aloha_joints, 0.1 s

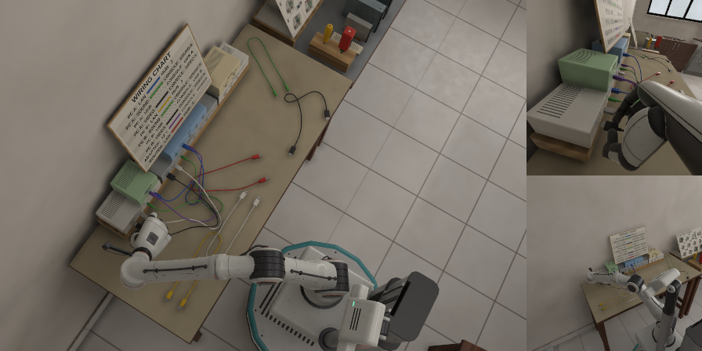R joints -33 36 74 -77 98 117, 723 191 61, 44 -8 -89, -7 -100 5, 5, tips 25 47 154, 25 83 156, 9 64 89, -14 61 79, -31 60 72. Torso joints 375. Base. Camera 204 416 1973, 13 -31 -94, -85 -52 6
[-0.568, 0.622, 1.289, -1.343, 1.715, 2.044, 0.04, 0.025, 0.047, 0.154, 0.025, 0.083, 0.156, 0.009, 0.064, 0.089, -0.014, 0.061, 0.079, -0.031, 0.060, 0.072, 0.375, 0.000, 0.000, 0.000]

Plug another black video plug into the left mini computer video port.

[-0.566, 0.627, 1.281, -1.344, 1.711, 2.045, 0.00, 0.026, 0.053, 0.152, 0.026, 0.077, 0.153, 0.009, 0.064, 0.089, -0.015, 0.061, 0.079, -0.031, 0.059, 0.072, 0.375, 0.000, 0.000, 0.000]
